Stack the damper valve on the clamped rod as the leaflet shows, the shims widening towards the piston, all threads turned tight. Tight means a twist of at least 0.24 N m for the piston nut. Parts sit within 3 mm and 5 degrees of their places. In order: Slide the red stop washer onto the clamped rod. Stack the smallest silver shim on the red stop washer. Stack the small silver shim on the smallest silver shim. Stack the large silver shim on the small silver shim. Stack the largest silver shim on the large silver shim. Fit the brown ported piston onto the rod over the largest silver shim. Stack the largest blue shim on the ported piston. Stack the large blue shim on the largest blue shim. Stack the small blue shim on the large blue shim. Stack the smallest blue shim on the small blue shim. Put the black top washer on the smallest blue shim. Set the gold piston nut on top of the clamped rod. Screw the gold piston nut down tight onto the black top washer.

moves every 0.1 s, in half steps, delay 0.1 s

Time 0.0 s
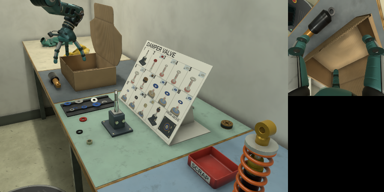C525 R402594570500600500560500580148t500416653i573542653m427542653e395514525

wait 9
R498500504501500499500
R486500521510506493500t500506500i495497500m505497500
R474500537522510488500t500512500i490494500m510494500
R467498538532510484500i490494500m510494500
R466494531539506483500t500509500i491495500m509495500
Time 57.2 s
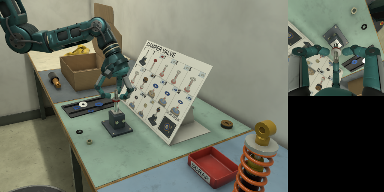C525 R479592446500600500421500561037t500473636i523513636m477513636e400545458

R500450500
R500458500
R500470500
R500482500
R500492500
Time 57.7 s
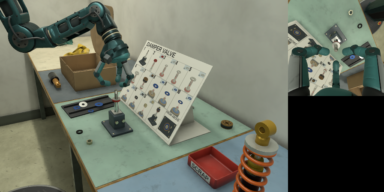C525 R479581446500600500421500561037t500473636i523513636m477513636e402544458

hold
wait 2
Rt500498502i502501502m498501502
Rt500486511i512507511m488507511
Rt500468517i530518517m470518517
Rt500455514i541524514m459524514
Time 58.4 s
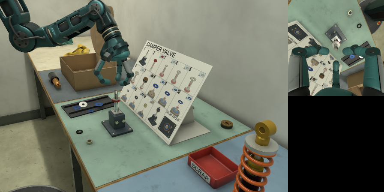C525 R479580446500600500421500561044t500469639i526515640m474515640e403544458

Rt500458506i537522506m462522506
Rt500472499i524514499m476514499
Rt500487498
hold
Rt500499500
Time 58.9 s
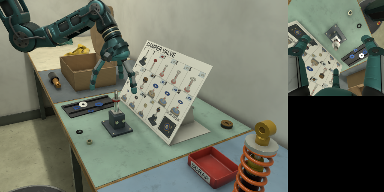C525 R479580446500600500421500561148t500417652i572541653m428541653e403544458

R497500503500502500500t500505501i498499500m502499500
R487500515500506500500t500514500i493496500m507496500
R472500531500510497500i489494500m511494500
R454502550500516494500t500509500i490494500m510494500
R439506567500522492500t500505500i490494500m510494500
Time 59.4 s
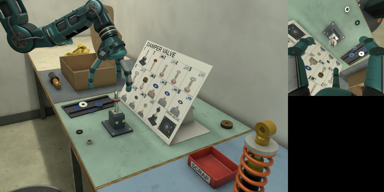C525 R476580451502600500424501565130t500429652i564537653m436537653e400545459

R435516574502528490500t500504500i490494500m510494500
R435528571502532490500t500505500i490494500m510494500
R441542565502534490500t500506500i490494500m510494500
R446550560502534490500t500507500i490494500m510494500
R448558559502534490500t500508500i496498500m504498500
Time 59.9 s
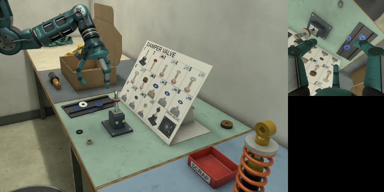C525 R459587468511599499445507583102t500436653i550529653m450529653e385548462

R448562559502534490500t500508500i496498500m504498500
R449562557502532490500t500508500
R454558553500528492500t500500499i494497500m506497500
R463554542502520493500t500513498i477487495m523487495
R475548529502514496500t500502500i499500500m501500500
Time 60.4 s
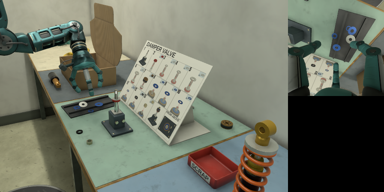C525 R447602483519598495470511595086t500445652i543525653m457525653e379549461

R487540515t500503500m495503500
R495530507t500497501
R500516503
hold
hold
